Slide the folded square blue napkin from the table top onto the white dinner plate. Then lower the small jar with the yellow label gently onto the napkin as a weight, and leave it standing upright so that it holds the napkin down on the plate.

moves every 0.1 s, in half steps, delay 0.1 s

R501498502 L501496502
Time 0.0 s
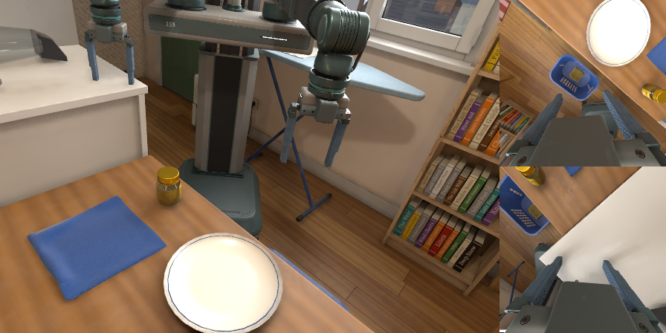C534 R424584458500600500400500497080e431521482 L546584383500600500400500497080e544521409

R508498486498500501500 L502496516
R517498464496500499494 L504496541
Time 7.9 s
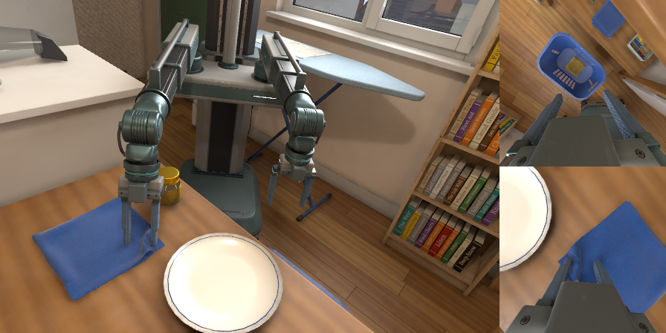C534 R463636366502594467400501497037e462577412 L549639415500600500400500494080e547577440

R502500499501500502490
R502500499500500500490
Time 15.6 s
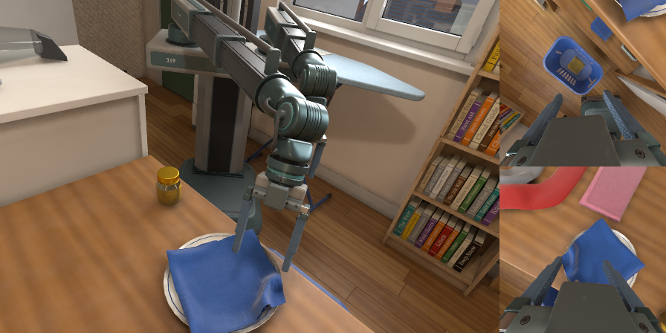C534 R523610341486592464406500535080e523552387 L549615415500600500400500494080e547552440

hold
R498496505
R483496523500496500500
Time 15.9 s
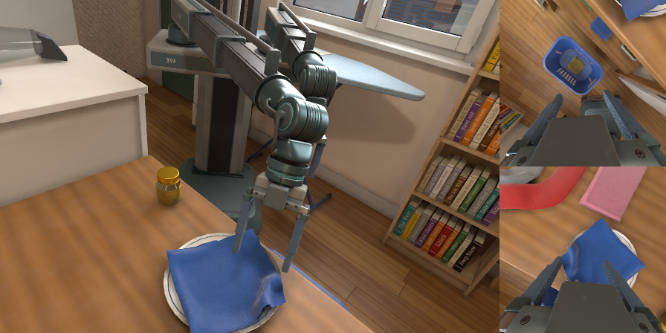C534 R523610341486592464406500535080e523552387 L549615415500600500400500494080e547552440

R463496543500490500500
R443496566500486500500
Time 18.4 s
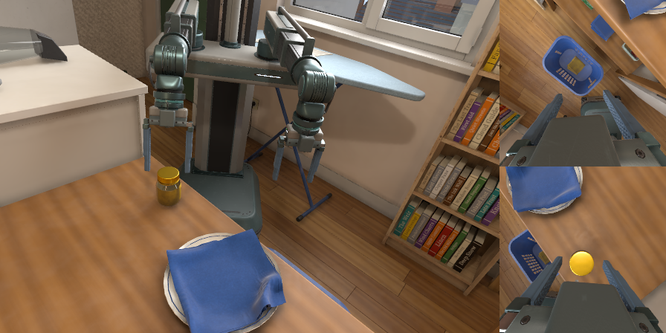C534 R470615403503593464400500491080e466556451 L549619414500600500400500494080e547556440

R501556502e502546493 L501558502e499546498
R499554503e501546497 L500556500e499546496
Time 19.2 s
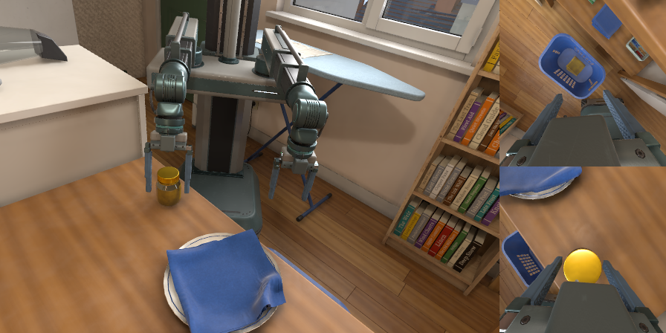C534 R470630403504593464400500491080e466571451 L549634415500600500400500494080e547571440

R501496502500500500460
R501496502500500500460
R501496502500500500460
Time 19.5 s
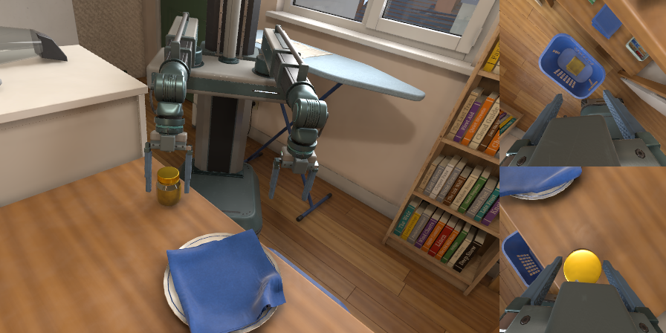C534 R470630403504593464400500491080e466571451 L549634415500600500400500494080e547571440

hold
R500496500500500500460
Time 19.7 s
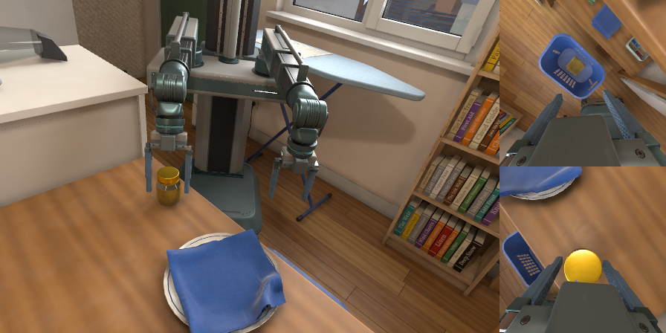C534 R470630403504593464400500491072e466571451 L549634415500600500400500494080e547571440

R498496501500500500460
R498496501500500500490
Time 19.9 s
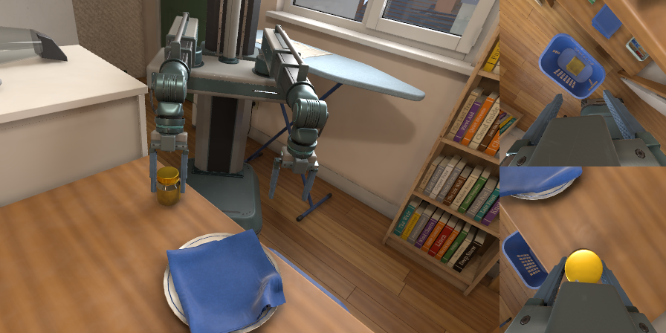C534 R470630403504593464400500491058e466571451 L549634415500600500400500494080e547571440

R499496503500500500490
R499496503500500500490
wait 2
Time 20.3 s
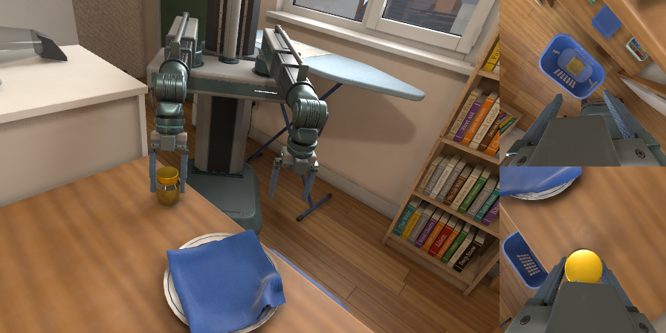C534 R470630403504593464400500490058e466571451 L549634415500600500400500494080e547571440

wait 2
L498494501
R501486502e501488497 L498484501e499488496
R501468502e501470497 L499468503e499470498
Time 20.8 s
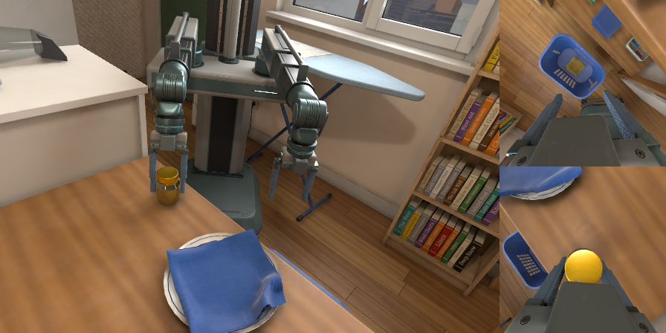C534 R470630403504593464400500490058e466571451 L549634414500600500400500494080e547571440

R501450502e501458502 L501450502e499458498
R501442502e499454504 L501442502e499454498
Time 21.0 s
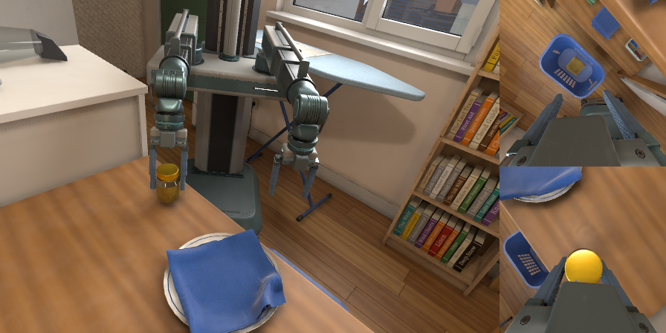C534 R470626403504593465400500491058e466568451 L549630415500600500400500494080e547568440

R501442502e499452504 L501444502e499452498
R499450503e501454497 L501452502e499454498
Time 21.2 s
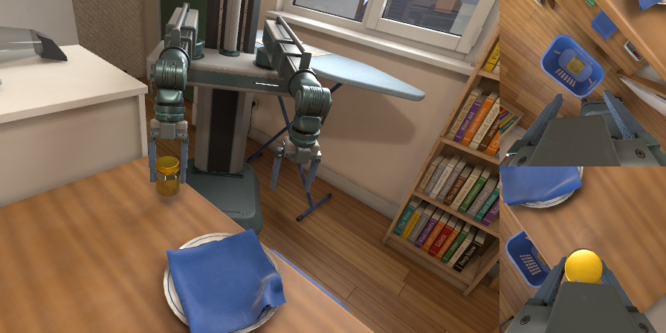C534 R470621403504593464400500491058e466563452 L549625414500600500400500494080e547563440

R498466501e501470496 L501466502e499470498
Re501490496
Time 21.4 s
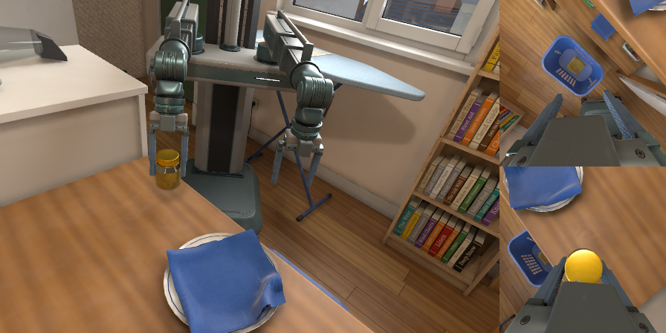C534 R470616404504593464400500491058e466558452 L549620415500600500400500494080e547558440

hold
hold
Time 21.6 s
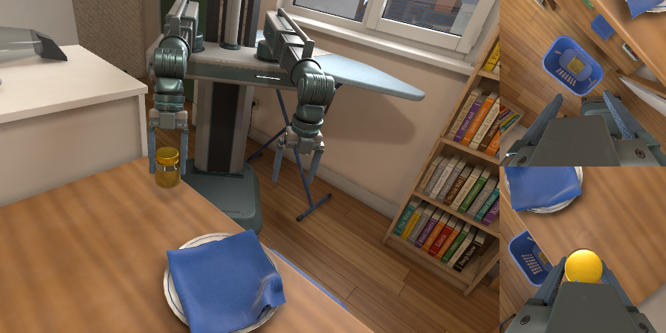C534 R470616403504593464400500491058e466557451 L549620415500600500400500494080e547557440

hold
hold
R512496487500498500500
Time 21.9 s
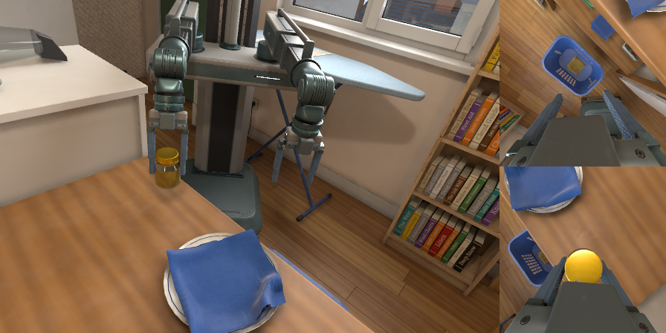C534 R470616403504593464400500491058e466557451 L549620415500600500400500494080e547557440

R524496468
R539496443500496500500
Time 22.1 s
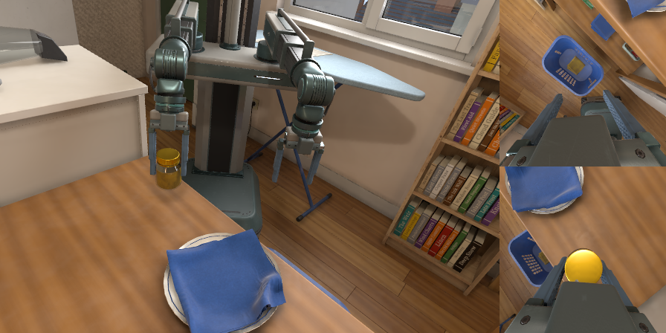C534 R471616401504593464401500490058e466557450 L549620415500600500400500494080e547557440

R549496429500494500500
R557496422500494500500
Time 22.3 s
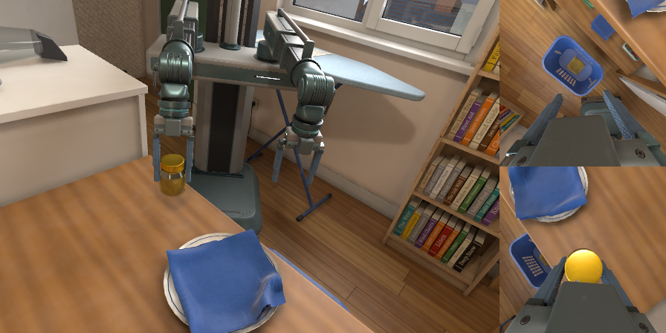C534 R476616395504593465401500488058e469557445 L549620415500600500400500494080e547557440

R557496422500494500500
R557496422498494501500
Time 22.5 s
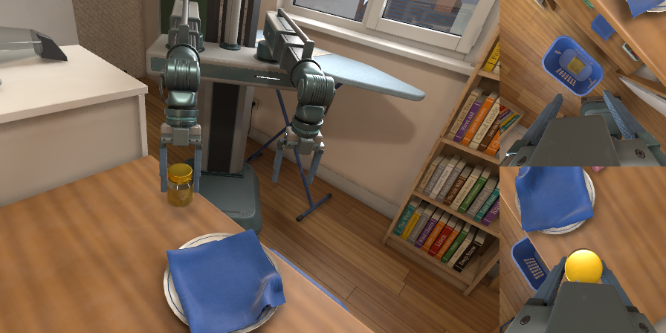C534 R481616386505594465401500486058e474557436 L549620414500600500400500494080e547557440

R555494422498494501500
R554494421499494498500
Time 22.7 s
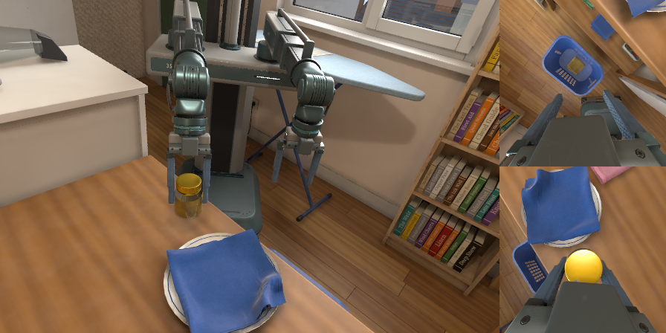C534 R487616378505593465401500484058e479557427 L549620414500600500400500494080e547557440

R556496420499494498500
R554496421500494500500
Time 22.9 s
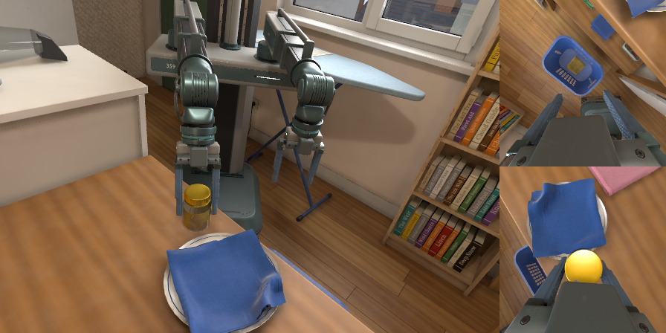C534 R492616372506593465402500482058e483557419 L549620415500600500400500494080e547557440

R555494422498494501500
R555494422498494501500
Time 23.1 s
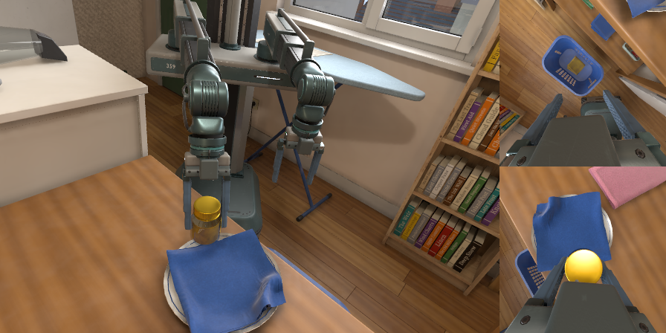C534 R499616361507594465402500480058e488557410 L549620414500600500400500494080e547557440

R554494425500494500500
R541496443
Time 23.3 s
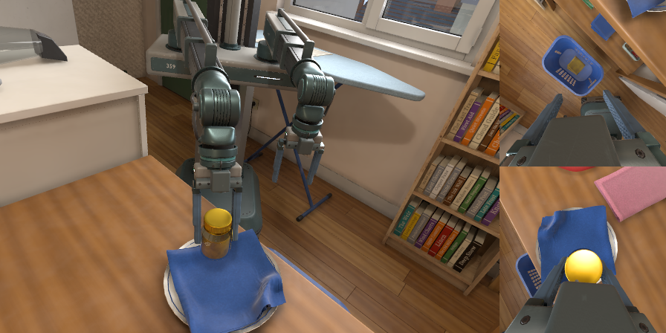C534 R504616353507593465403499478058e493557402 L549620415500600500400500494080e547557440

R526494465499496498500
R512494485
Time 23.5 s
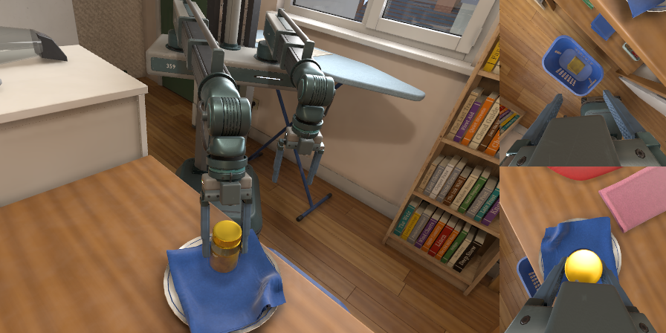C534 R508616347508594466403500477058e497557394 L549620414500600500400500494080e547557440

R503494497
hold
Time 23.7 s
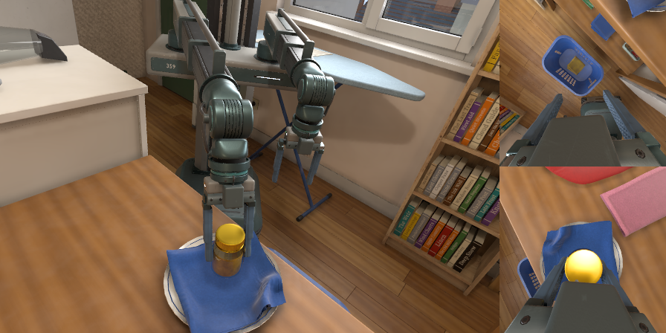C534 R509616345509593465403500476058e498557392 L549620415500600500400500494080e547557440

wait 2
R499496503 L498498501
R499506503e502512499 L498508501e499512496
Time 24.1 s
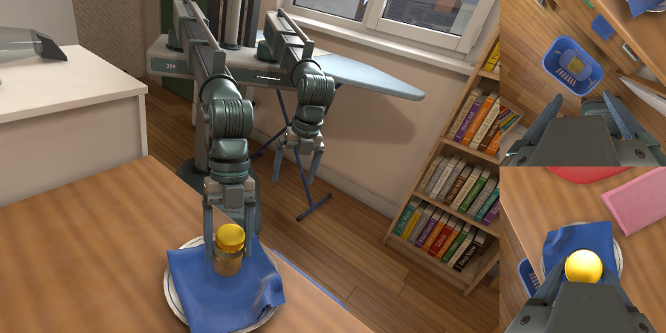C534 R509616346509593465403500476058e498557392 L549620415500600500400500494080e547557440

R499522503e502528499 L499524503e499528496
R501536502e502540499 L501538502e499540498
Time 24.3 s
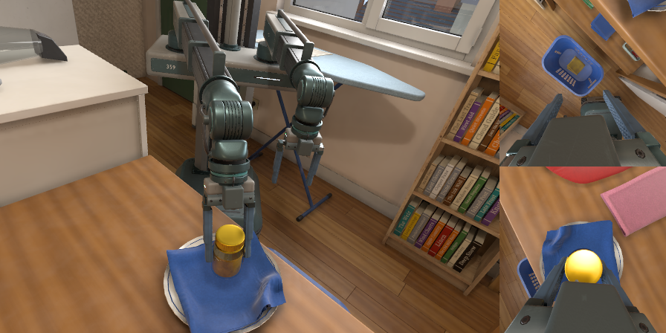C534 R509617346509593465403500476058e498558393 L549621414500600500400500494080e547558440

R501538502e502544499 L501540502e499544496
R499530503e502536499 L501532502e499536496
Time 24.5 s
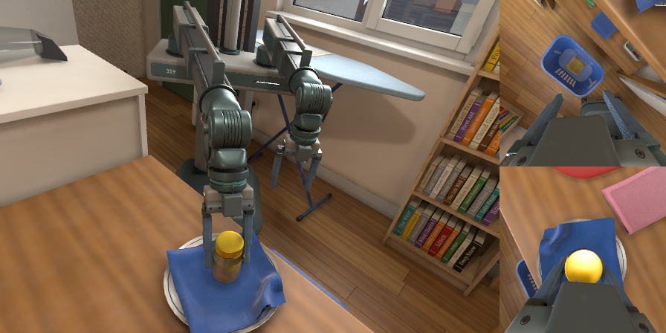C534 R509621346509593465403500476058e498562393 L549625415500600500400500494080e547562440

R498512501e501518497 L499514503e499518496
hold
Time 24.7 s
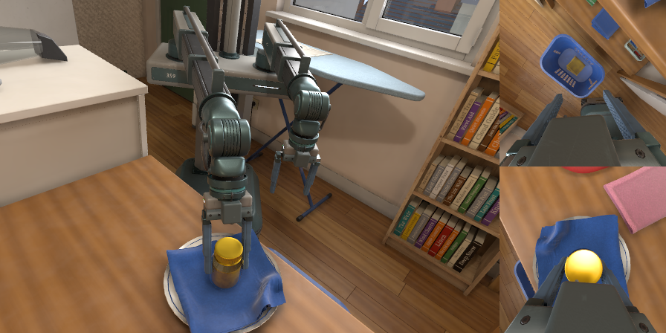C534 R509625346509593465403500476058e498566393 L549629415500600500400500494080e547566440

hold
hold
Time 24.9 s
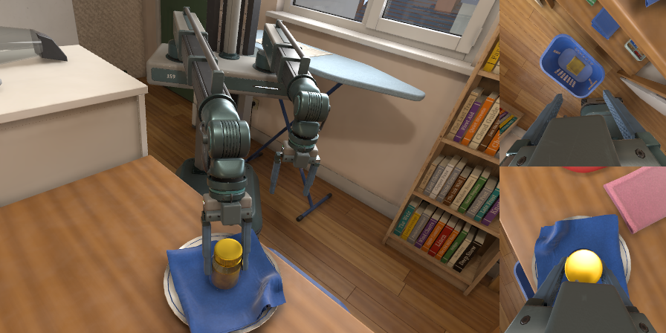C534 R509625345509593465403500476058e498566393 L549629415500600500400500494080e547566440

hold
R499498503 L501500502
R499504503e502510499 L501506502e499510496
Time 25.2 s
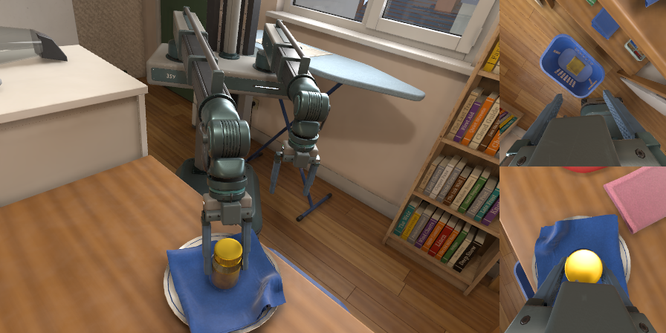C534 R509625345509593465403500476058e498566393 L549629415500600500400500494080e547566440

R499510503e502516499 L500512500e499516496
R501508502e504514499 L498510501e499514496
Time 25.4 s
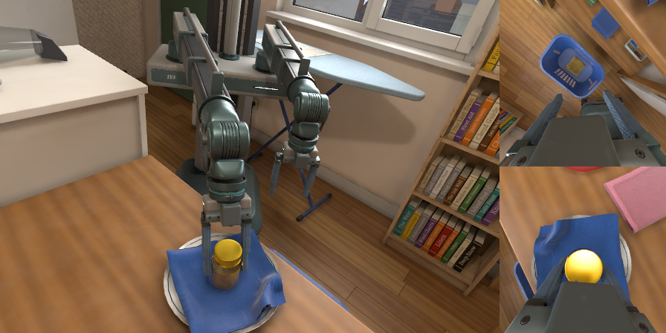C534 R509626346509593465403500476058e498567393 L549630415500600500400500494080e547567440

hold
hold
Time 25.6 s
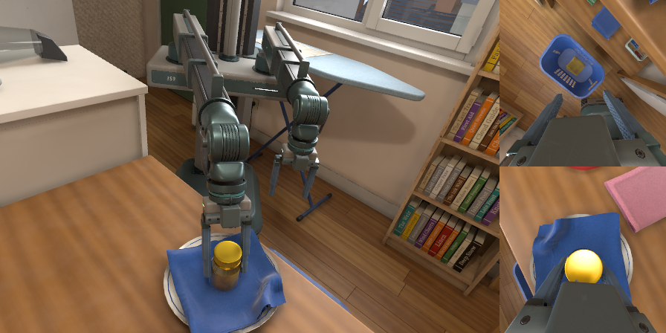C534 R509627346509593465403500476058e498569393 L549632415500600500400500494080e547569440

hold
R501500502503500501522
hold
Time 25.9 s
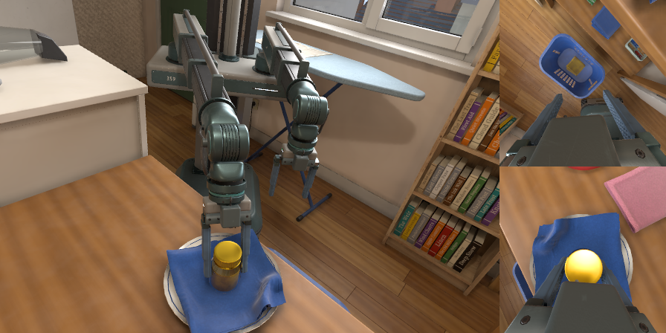C534 R509627346509593465403500476058e498569393 L549632415500600500400500494080e546569440

hold
hold
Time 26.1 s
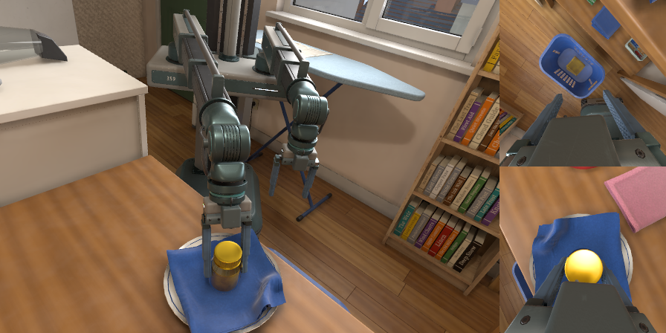C534 R509627346508593465403500476061e498569392 L549632415500600500400500494080e546569440

hold
hold
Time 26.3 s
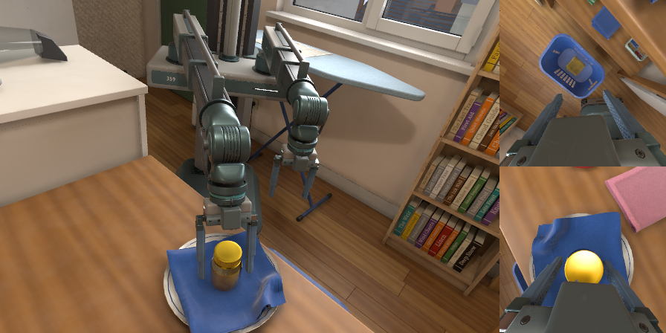C534 R509628346508594466403500476080e499569392 L549632414500600500400500494080e547569440

hold
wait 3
R498492501 L501492502
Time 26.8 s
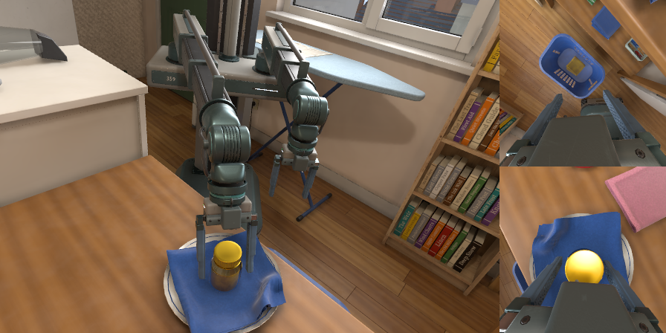C534 R509628346508594466403500476080e499569392 L549632415500600500400500494080e547569440

R498480501e498486501 L501482502e499486496
R499466503e498472501 L501468502e499472496
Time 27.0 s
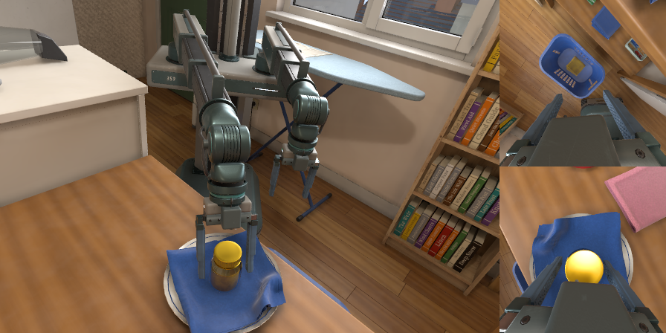C534 R509627346508594466403500476080e499569392 L549631415500600500400500494080e547569440

R499452503e499460503 L499452503e499460496
R501440502e498454507 L498440501e499454496
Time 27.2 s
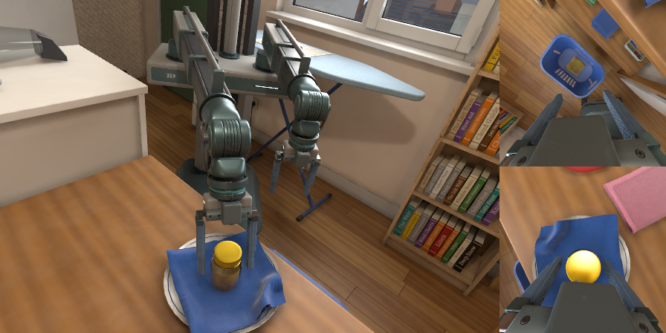C534 R509624346508593466403500476080e498566392 L549628415500600500400500494080e547566440

R500432500e497452510 L498434501e499452496
R501438502e498454505 L500438500e499454496
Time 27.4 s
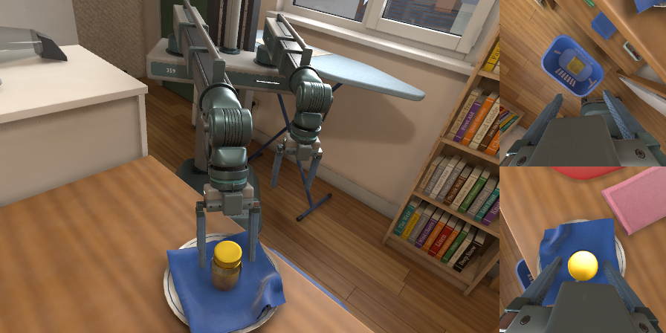C534 R509619346509593465403500476080e498561393 L549623414500600500400500494080e547561440

R499438503e499454503 L501438502e499454498
R499440503e498454501 L501436502e499454498
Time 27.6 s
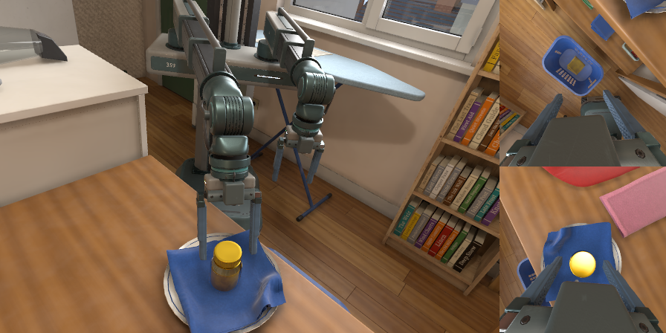C534 R509613346509593464403500476080e498556393 L549618414500600500400500494080e546556440

R499438503e498454501 L499438503e499454498
R500438500e500454500 L499436503e499454496
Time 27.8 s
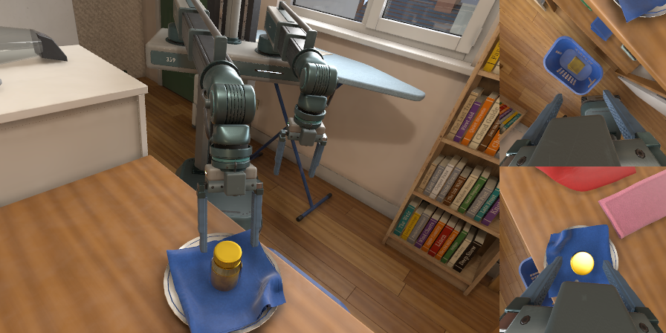C534 R509608346509593464403500476080e498551393 L549613414500600500400500494080e547551440

R500438500e500454500 L499436503e499454496
R501440502e500454500 L501438502e499454496
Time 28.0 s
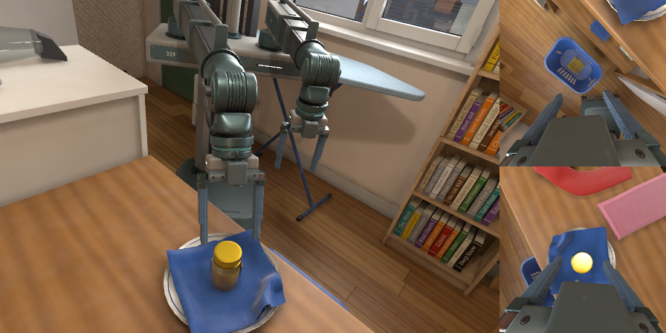C534 R509605346509593464403500476080e498546393 L549609415500600500400500494080e547546440

R499448503e501454496 L500446500e499454496
R499462503e502464493 L500460500e499464496
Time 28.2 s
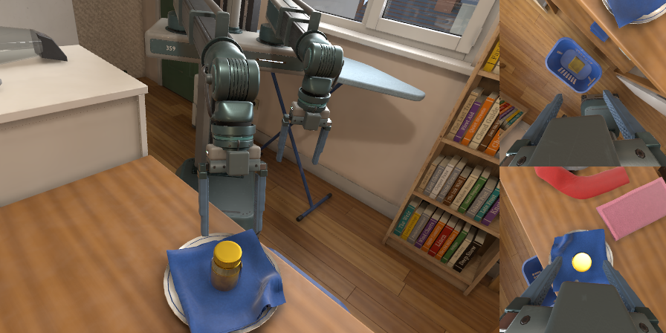C534 R509598346509593464403500476080e498541393 L549603415500600500400500494080e547541440

hold
L499494503
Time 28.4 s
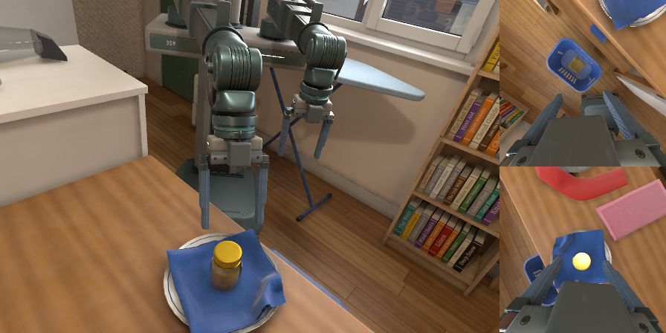C534 R509595346508594466403500476080e498537392 L549599414500600500400500494080e547537440

hold
R501494502
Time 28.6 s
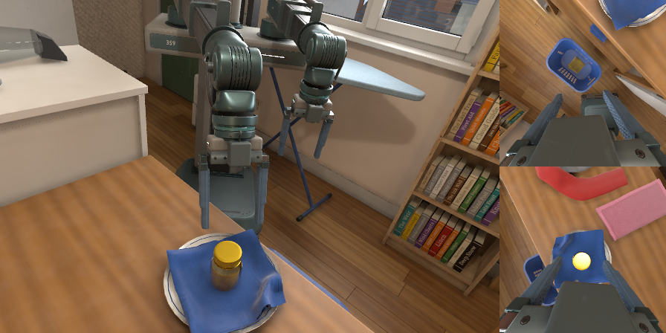C534 R509595346508594466403500476080e498536392 L549599414500600500400500494080e547536440

hold
hold
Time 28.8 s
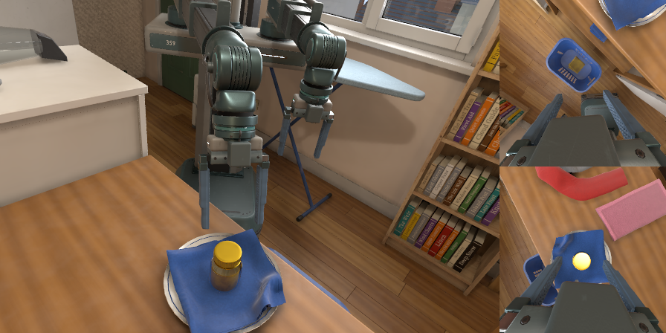C534 R509595346508594466403500476080e498536392 L549599415500600500400500494080e547536440

hold
hold
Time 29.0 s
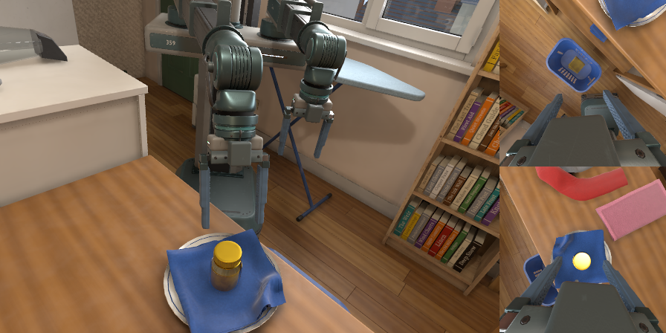C534 R509595346508594466403500476080e499536392 L549599415500600500400500494080e547536440

hold
hold
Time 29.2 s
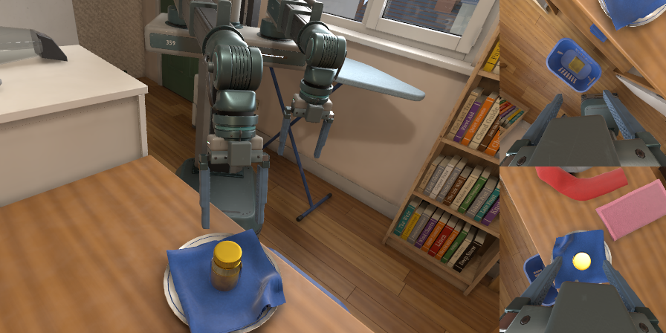C534 R509595346508594466403500476080e499536392 L549599415500600500400500494080e547536440

hold
hold
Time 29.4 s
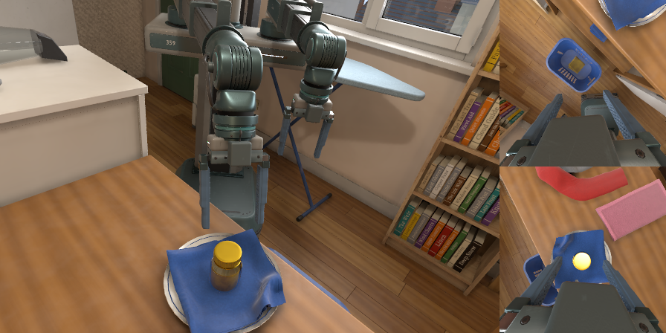C534 R509595346508594466403500476080e499536392 L549599415500600500400500494080e547536440

hold
hold
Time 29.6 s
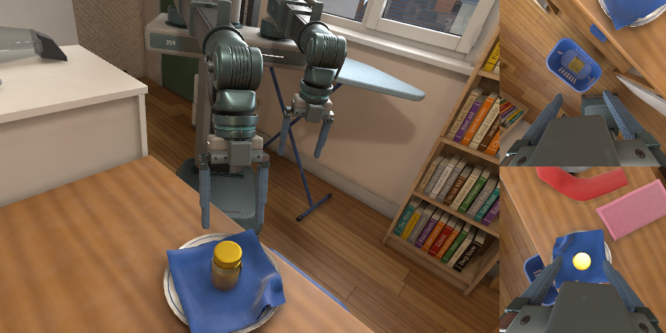C534 R509595346508594466403500476080e499536392 L549599415500600500400500494080e547536440

done
